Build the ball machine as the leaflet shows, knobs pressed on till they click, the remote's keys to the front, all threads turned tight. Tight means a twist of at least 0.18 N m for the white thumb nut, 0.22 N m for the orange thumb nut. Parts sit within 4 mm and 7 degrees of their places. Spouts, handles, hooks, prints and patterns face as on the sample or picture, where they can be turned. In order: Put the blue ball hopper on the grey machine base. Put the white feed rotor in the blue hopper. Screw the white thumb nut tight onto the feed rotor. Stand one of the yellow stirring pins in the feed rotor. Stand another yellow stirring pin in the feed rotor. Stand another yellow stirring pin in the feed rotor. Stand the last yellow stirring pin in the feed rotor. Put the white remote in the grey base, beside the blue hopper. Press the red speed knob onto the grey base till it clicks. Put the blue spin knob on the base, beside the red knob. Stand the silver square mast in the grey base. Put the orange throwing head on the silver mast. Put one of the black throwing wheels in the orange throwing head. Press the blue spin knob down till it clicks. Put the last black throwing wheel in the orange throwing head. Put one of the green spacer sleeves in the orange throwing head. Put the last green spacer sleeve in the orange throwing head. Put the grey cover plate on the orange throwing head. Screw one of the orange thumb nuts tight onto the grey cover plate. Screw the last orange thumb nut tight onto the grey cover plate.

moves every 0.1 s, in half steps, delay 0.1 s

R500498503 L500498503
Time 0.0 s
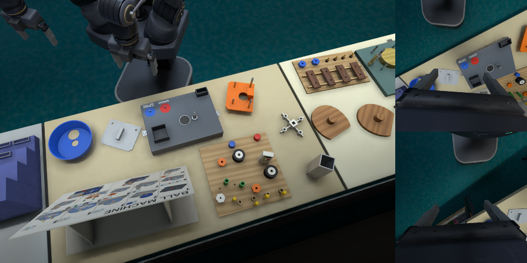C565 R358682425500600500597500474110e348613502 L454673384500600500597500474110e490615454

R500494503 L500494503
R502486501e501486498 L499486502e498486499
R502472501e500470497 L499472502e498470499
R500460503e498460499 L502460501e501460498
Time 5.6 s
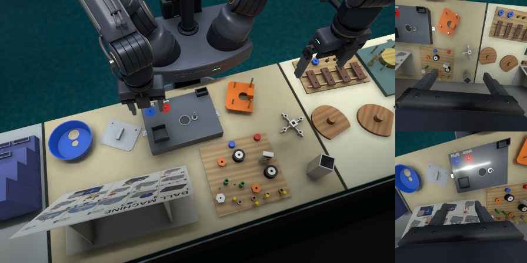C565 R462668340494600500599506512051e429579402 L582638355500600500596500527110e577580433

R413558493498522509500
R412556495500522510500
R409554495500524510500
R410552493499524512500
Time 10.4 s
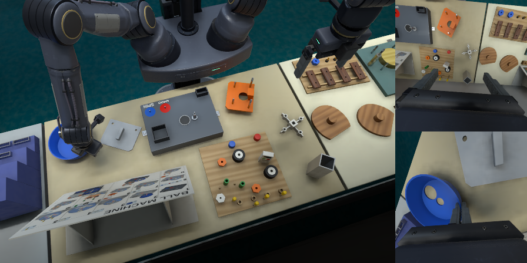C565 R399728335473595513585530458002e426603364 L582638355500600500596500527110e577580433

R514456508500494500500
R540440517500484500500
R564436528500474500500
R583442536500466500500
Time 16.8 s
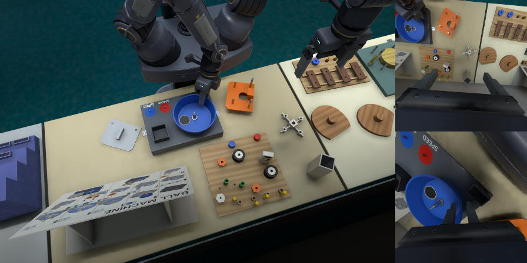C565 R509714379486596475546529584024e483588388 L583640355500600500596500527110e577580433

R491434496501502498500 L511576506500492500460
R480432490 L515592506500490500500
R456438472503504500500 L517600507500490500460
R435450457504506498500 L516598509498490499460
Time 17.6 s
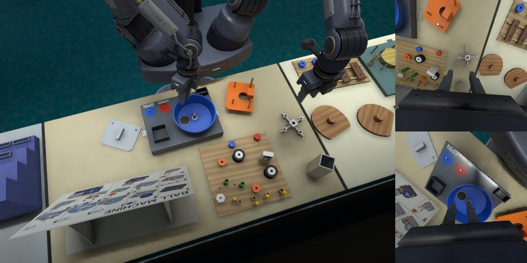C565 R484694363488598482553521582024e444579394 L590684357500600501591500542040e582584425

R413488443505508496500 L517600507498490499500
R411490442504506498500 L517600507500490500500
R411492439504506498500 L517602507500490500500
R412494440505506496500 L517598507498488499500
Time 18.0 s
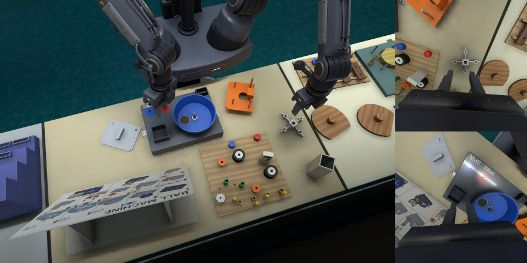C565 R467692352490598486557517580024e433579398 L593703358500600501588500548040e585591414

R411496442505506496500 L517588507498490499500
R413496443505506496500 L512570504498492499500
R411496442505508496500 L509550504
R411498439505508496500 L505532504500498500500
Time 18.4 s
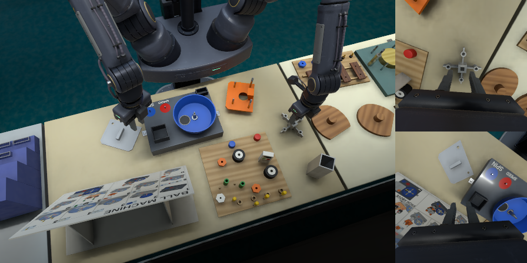C565 R449691339493599491562512578024e428581397 L596720359500600500585500553040e588598405

R412500440504506495500
R412500440504506495500 L500504503
R410500441505506496500 L499498502
R410500441504506498500
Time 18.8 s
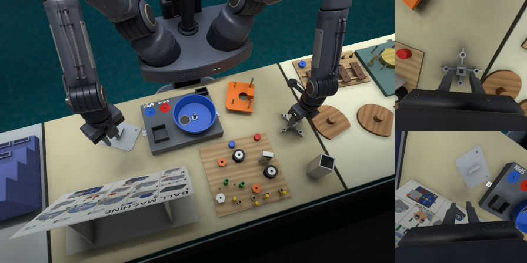C565 R429692325496600495566506575024e425585390 L597722360500600500584500554040e589599404

R414498441502506497500
R417496444504508495500
R425496450504506495500
R435494457502504497500
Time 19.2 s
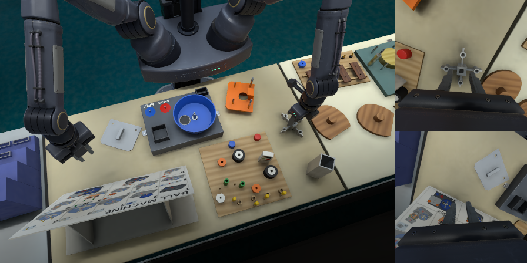C565 R411691313499600499569501572024e421592380 L597721359500600500584500554040e588599404

R457490471501504498500
R475490484
R491492496
hold
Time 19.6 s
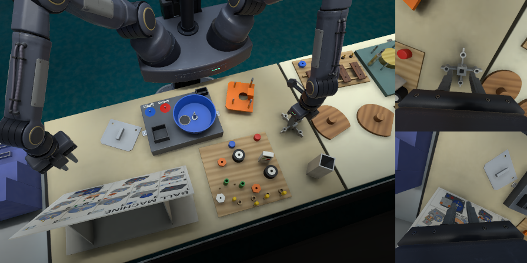C565 R405690309500600500571500571024e419595377 L597721359500600500584500554040e588599404

hold
hold
hold
hold
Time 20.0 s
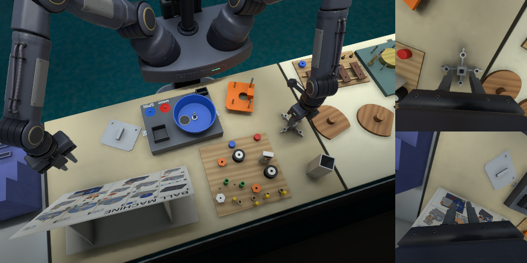C565 R405690309500600499571500571024e419595377 L597721359500600500584500554040e588599404

R502498501
L500498503
hold
hold
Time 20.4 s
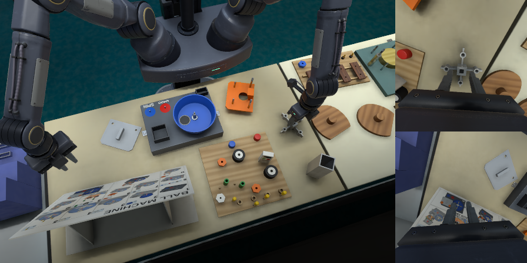C565 R405690309500600499571500571024e419595377 L597721360500600500584500554040e588599405

hold
L502514504499498502500
L502530504
L502532501
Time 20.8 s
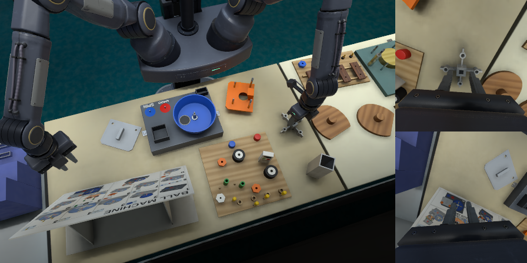C565 R405690309500600499571500571024e419595377 L597725360500600500584500554040e589601403

L500524500
L500514503
hold
hold
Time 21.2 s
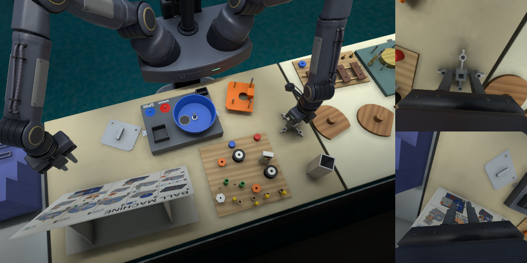C565 R405690309500600499571500571024e419595377 L597728360500600500584500554040e590603401

L502498501500500500460
hold
hold
hold
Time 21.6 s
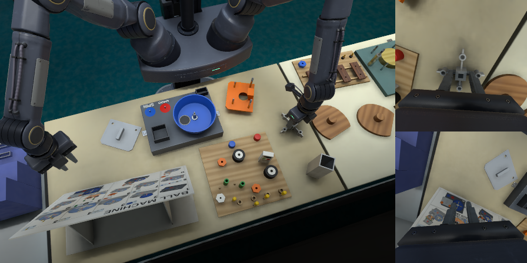C565 R405690309500600499571500571024e419595377 L597728360500600500584500554025e590603401

hold
hold
hold
hold
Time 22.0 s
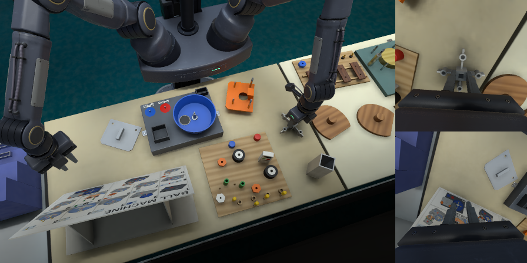C565 R405690309500600499571500571024e419595377 L597728360500600500584500554024e590603401

L496474502
L490446503
L473424503500502500500
L453418503500504500500
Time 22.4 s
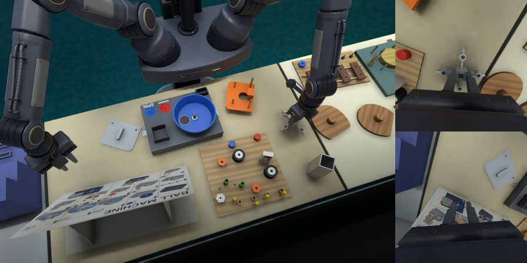C565 R405690309500600499571500571024e419595377 L595719360500600500584500554024e587597406

L433422503500506500500
L422432504500508500500
L414444506500508500500
L406450505500508500500
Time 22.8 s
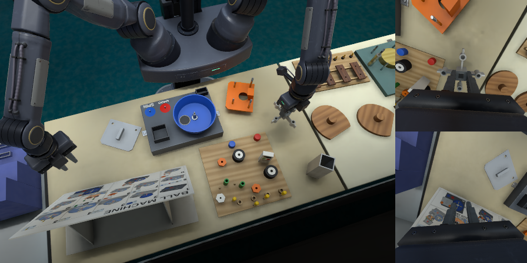C565 R405690309500600499571500571024e419595377 L578704361500600500587500550024e579587414

L401458506500508500500
L401462506500508500500
L401470506502508501500
L399474505500508503500
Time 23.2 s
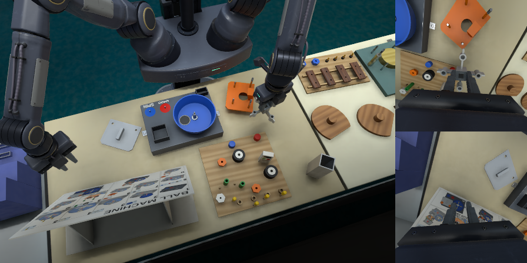C565 R405690309500600499571500571024e419595377 L557696361500600500590500544024e571583417

L401478506499508502500
L398480507500510500500
L395486507500510500500
L396490505500508500500
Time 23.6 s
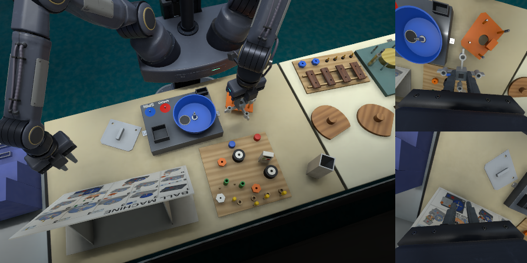C565 R405690308500600499571500571024e419595377 L535692362501600500592500538024e562582415

L396494505499508502500e457506473
L396500505499510502500e455510469
L401510506499510502500
L404520506502508501500
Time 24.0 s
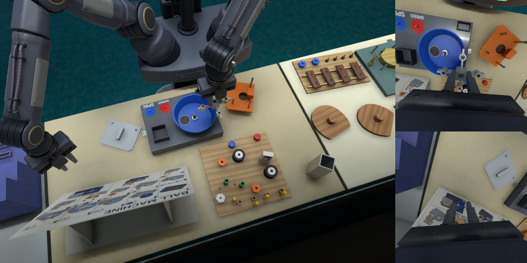C565 R405690308500600499571500571024e419595377 L512692363500600500595500532024e551583409

L426532505502506501500
L448540504499504502500
L475536504
L493526502
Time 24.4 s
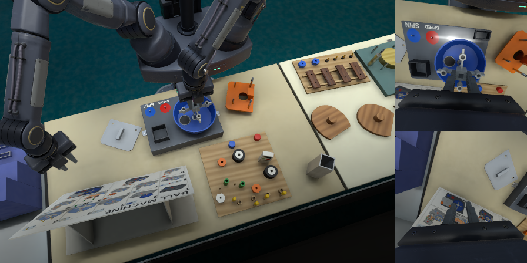C565 R405690308500600499571500571024e419595377 L500700364500600500596500529024e542588403

L503514502
hold
hold
hold
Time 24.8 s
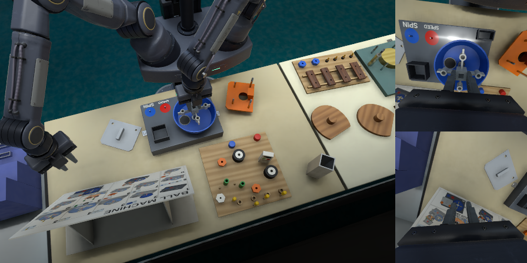C565 R405690308500600499571500571024e419595377 L500702364500600500596500529024e541588402

hold
hold
hold
hold
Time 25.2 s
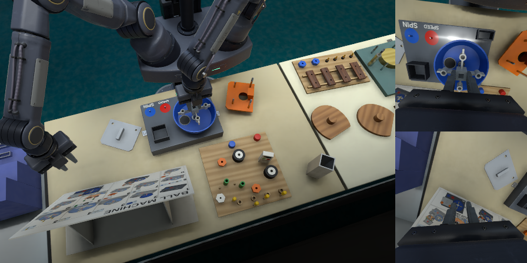C565 R405690308500600499571500571024e419595377 L500702364500600500596500529024e541588402

L502514501
L502530501500502500500
L502534501
L500528503
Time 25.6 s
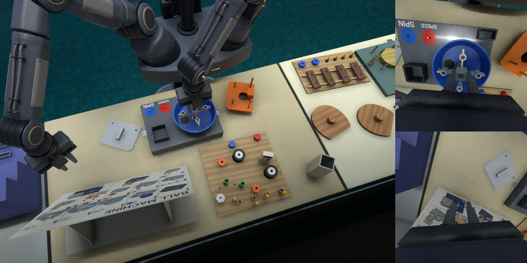C565 R405690308500600499571500571024e419595377 L500707364500600500596500528024e539590400

L500522503
L500516503
L502508501
L502502501
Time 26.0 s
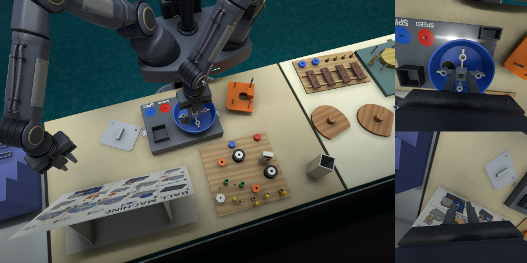C565 R405690308500600499571500571024e419595377 L500711364500600500596500528024e538592398

hold
hold
L500508503
L500516503
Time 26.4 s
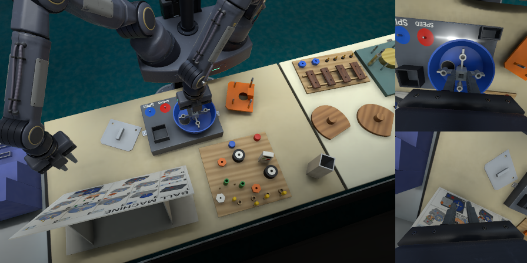C565 R405690309500600499571500571024e419595377 L500712364500600500596500528024e537593397

L502520501
L502516501500500500511
hold
hold
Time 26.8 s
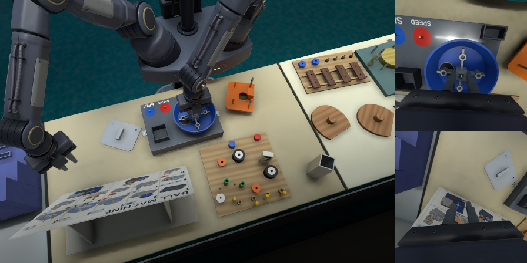C565 R405690308500600499571500571024e419595377 L500715364500600500596500528024e536594396

hold
hold
hold
hold
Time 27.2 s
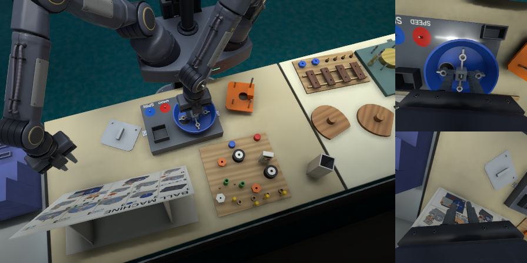C565 R405690308500600499571500571024e419595377 L500715364500600500596500528035e536594395

hold
R514474501500500500519 L506474502
R530448497 L514448501
R556434494500502500500 L537430500
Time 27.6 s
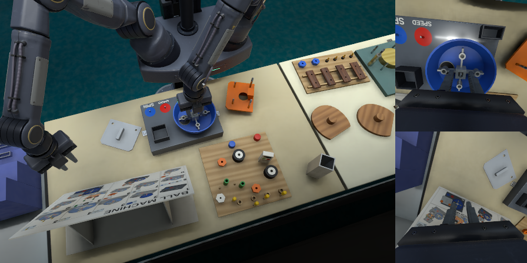C565 R408685308500600499571500571024e420593379 L501710364500600500596500528035e539591398

R576434492 L561428498
R591436488500502500500 L582438496
R594444487500504500500 L594456495
R597450487 L601468495
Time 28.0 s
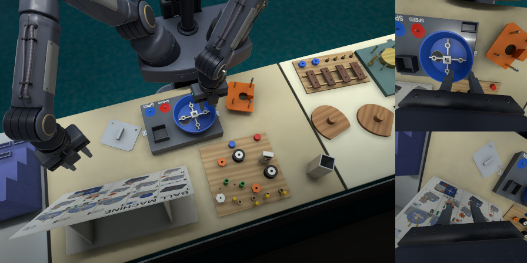C565 R425672305500600499572500569043e426589380 L517697362500600500596500528035e553585407

R602452486500502500500 L606476494
R604456485500502500500 L608486495
R604462485500504500500 L608492495
R605464486 L609494494
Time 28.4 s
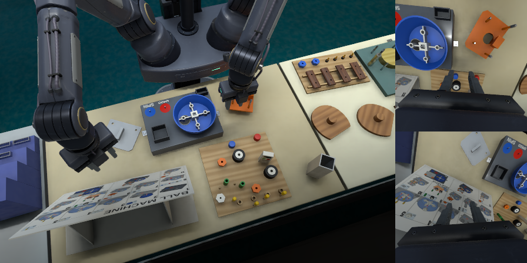C565 R447662301500600499574501568043e434589378 L540694361500600500596500528035e566583414

R605468486500502500500 L606494494
R608472485500502500500 L609496494
R605476486500504500500 L604496495
R606480484 L594494495
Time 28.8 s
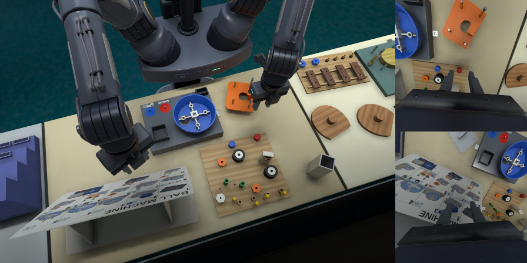C565 R470656297499600500575501566043e444591372 L563693359500600500596500528035e575584418

R606486484500504497500 L577490497
R606492484 L551486498
R606498484500502500500 L527484500
R609510484500502500500
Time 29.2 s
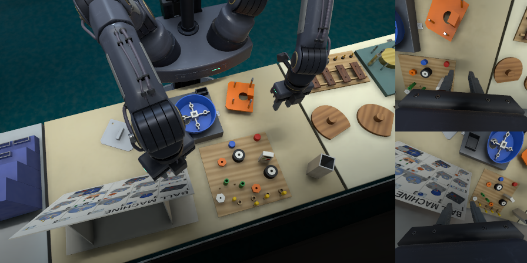C565 R493655293500600500577500564043e459598364 L575690358500600500596500528035e578584421

R606522484500504500500 L502496501
R600538487
R590554487498502499500
R570574490
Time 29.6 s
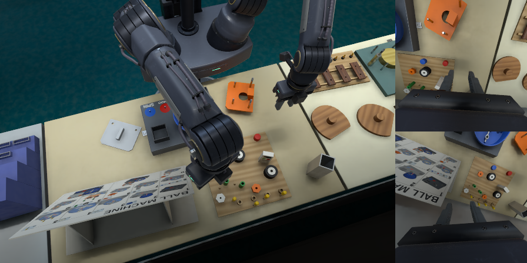C565 R515663290500600500578500563043e475611357 L576690358500600500596500528035e578584421

R550592492
R524600495
R506606499
R499608502
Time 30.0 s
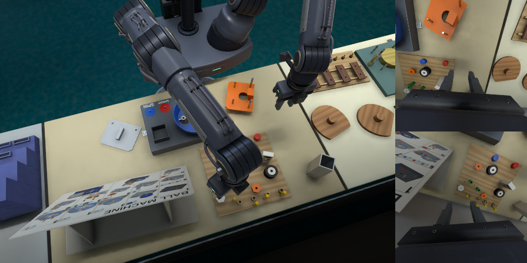C565 R522684288500600500578500562043e479618354 L576690358500600500596500528035e578584421

R499606502
R499606502
R497604500500502500500e500548480
R499594502
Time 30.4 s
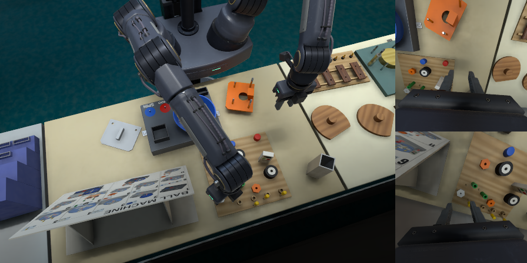C565 R522710288500600500579500562043e480626350 L576690358500600500596500528035e578584421

R499576502
R499554502
R496536502
R496520502
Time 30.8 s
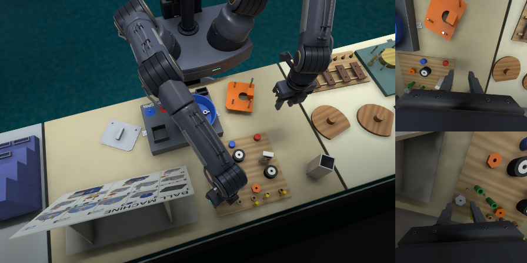C565 R522721288500600500579500562043e480633348 L576690358500600500596500528035e578584421

R499506502
hold
hold
hold
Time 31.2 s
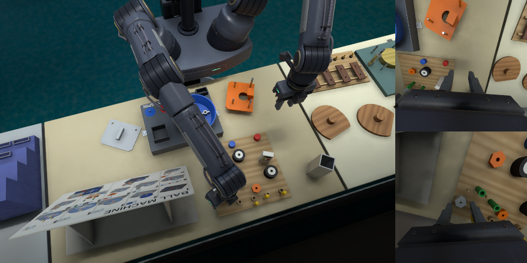C565 R522722288500600500579500562043e480633348 L576690358500600500596500528035e578584421

hold
hold
R496496502 L497498500
hold
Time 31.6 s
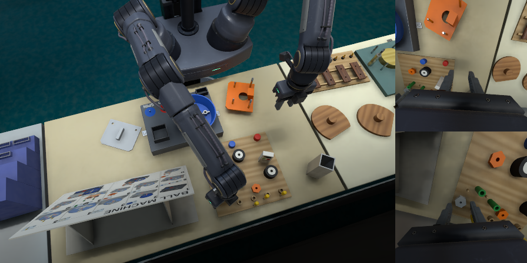C565 R522722288500600500579500562043e480633348 L576690358500600500596500528035e578584421

hold
hold
R499518502
R499536502500498500500
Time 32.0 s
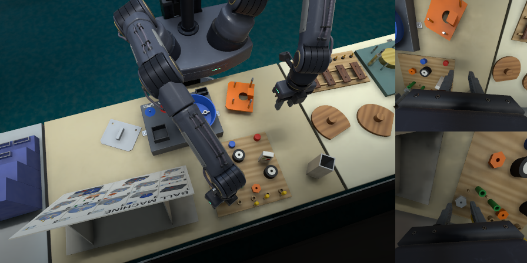C565 R522724288500600500579500562043e480634348 L576690358500600500596500528035e578584421

R499540502
R500528500
R499516502
hold
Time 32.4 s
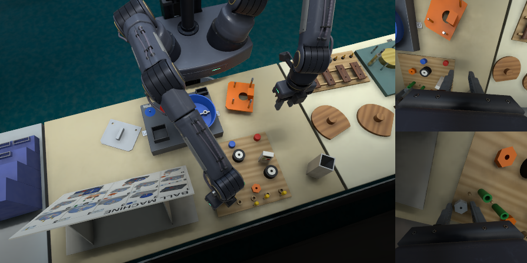C565 R522730288500600500578500563043e481638347 L576690358500600500596500528035e578584421

hold
R499498502500500500460
R499498502500500500460
R499498502500500500460
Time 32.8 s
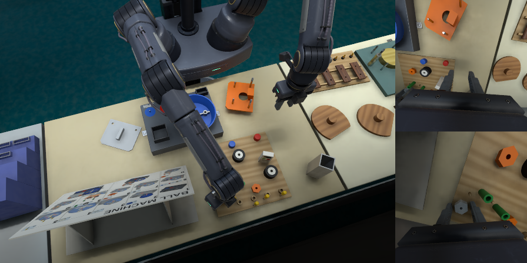C565 R522730288500600500578500563043e481638347 L576690358500600500596500528035e578584421

hold
R498498503498500499463
hold
R499498502500500500500
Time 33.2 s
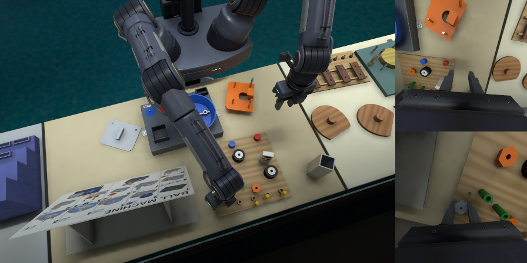C565 R522730288500600499578500563028e481638347 L576690358500600500596500528035e578584421

hold
hold
hold
hold
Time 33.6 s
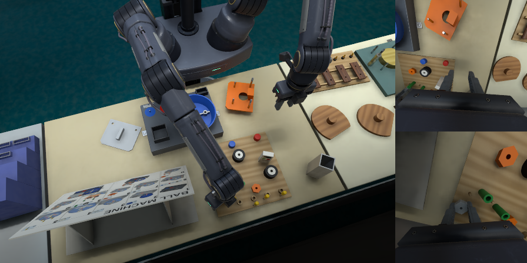C565 R522730288500600500578500563028e481638347 L576690358500600500596500528035e578584421

hold
R499472502
R498440503
R498410503 L498498503
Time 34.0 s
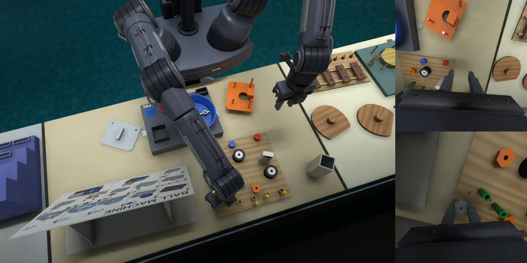C565 R522722288500600500578500562028e480634348 L576690358500600500596500528035e578584421

R499396504500498500500
R498388509500494500500
R495392516502486501500
R490392527502472501500
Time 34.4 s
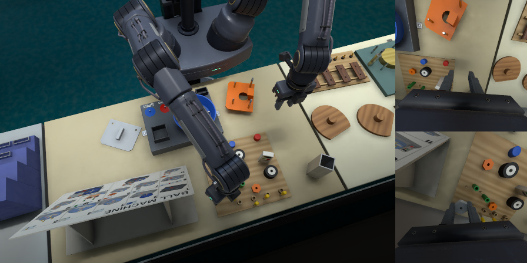C565 R522701290500600500575500567028e478621352 L575690358500600500596500528035e578584421

R486400539500460500500
R482416554500448500500
R481430563500438500500
R481452566502434501500
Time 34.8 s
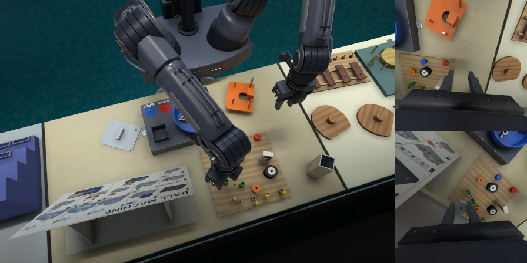C565 R519683300500600499545501589028e469606360 L575690358500600500596500528035e578584421

R479466569502430501500
R477482568500430500500
R477488568500430500500
R480496567500430500500
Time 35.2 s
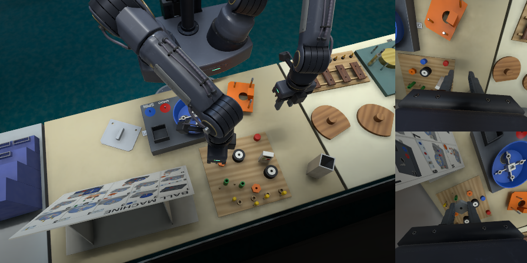C565 R514678315500600499494501600028e459596366 L575690358500600500596500528035e578584421

R482504569502432501500
R479510569502430501500
R479512569500430500500
R477516568500430500500
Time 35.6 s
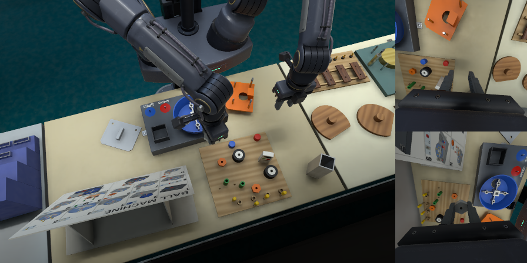C565 R510680329500600499445500583028e451591372 L575690358500600500596500528035e578584421

R478522566500432500500
R481526566500432500500
R480530567502432501500
R479534569502430501500
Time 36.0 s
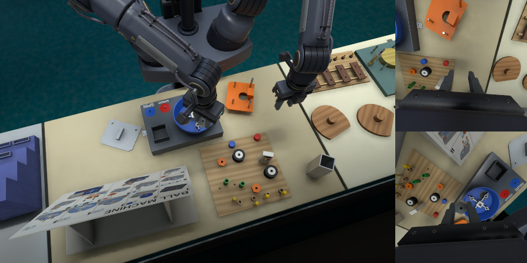C565 R506686343500600499411500545028e445589375 L575690358500600500596500528035e578584421

R480538567500430500500e476504499
R480544567500430500500
R480548565500434500500
R482554561501440498500
